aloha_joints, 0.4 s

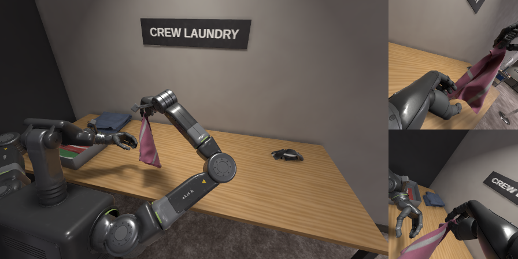R joints 125 43 -67 101 -83 62 -160, 510 -60 373, 30 35 -89, 59 67 46, 0, tips 19 50 120, 31 56 126, 4 50 123, -12 48 122, -28 50 110. L joints 114 58 -97 119 113 -16 60, 479 30 203, -23 -91 -35, -97 24 0, 32, tips 15 -23 124, 21 -71 126, 4 -70 125, -13 -71 122, -28 -73 109. Torso joints 154. Base. Camera -155 -466 733, 84 22 -50, 27 -96 2
[1.990, 1.016, -1.701, 2.082, 1.975, -0.279, 1.055, 0.34, 0.015, -0.023, 0.124, 0.021, -0.071, 0.126, 0.004, -0.070, 0.125, -0.013, -0.071, 0.122, -0.028, -0.073, 0.109, 2.184, 0.755, -1.169, 1.760, -1.447, 1.081, -2.797, 0.00, 0.019, 0.050, 0.120, 0.031, 0.056, 0.126, 0.004, 0.050, 0.123, -0.012, 0.048, 0.122, -0.028, 0.050, 0.110, 0.154, 0.000, 0.000, 0.000]

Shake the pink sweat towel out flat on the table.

[2.009, 0.983, -1.787, 2.099, 1.871, -0.198, 1.140, 0.34, 0.015, -0.024, 0.124, 0.022, -0.071, 0.125, 0.004, -0.070, 0.125, -0.013, -0.072, 0.122, -0.027, -0.074, 0.109, 2.183, 0.755, -1.169, 1.760, -1.447, 1.080, -2.797, 0.00, 0.020, 0.071, 0.108, 0.019, 0.036, 0.117, 0.005, 0.045, 0.120, -0.012, 0.048, 0.122, -0.027, 0.051, 0.110, 0.154, 0.000, 0.000, 0.000]
